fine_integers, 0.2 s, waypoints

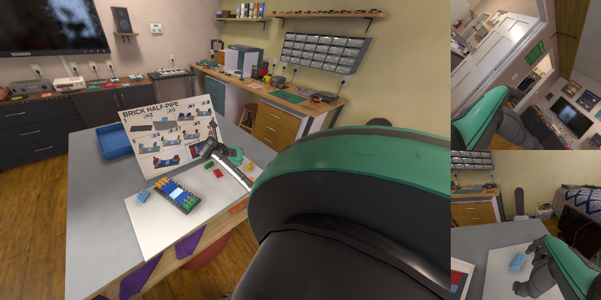R 393 -536 71, 40 -40 -82, -71 -71 0, 42, tips 15 8 124, 15 85 126, 6 44 74, -10 41 66, -22 39 60. L 281 449 426, 84 -54 -2, -53 -82 -22, 96, tips 15 12 123, 21 -106 124, 4 -106 125, -13 -107 122, -28 -104 102. Base. Head -51 36. Camera 77 -68 554, 48 -63 -62, -78 -63 4
39298,-53563,7139,25868,-10752,8025,4155,1535,802,12434,1495,8544,12564,629,4370,7425,-1017,4054,6551,-2176,3917,5979,28106,44868,42591,19228,-8092,20141,9600,1506,1196,12310,2111,-10564,12424,398,-10617,12530,-1256,-10691,12154,-2812,-10439,10221,0,0,0,-8907,6346

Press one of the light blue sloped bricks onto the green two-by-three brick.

39543,-57997,5939,24408,-12320,8176,4061,1622,816,12430,1490,8538,12566,630,4371,7435,-1019,4058,6568,-2096,3902,5891,28192,44925,42463,19275,-8084,20105,9600,1504,1195,12310,2112,-10563,12425,398,-10616,12531,-1257,-10692,12153,-2813,-10438,10222,-2,28,5,-8901,6346
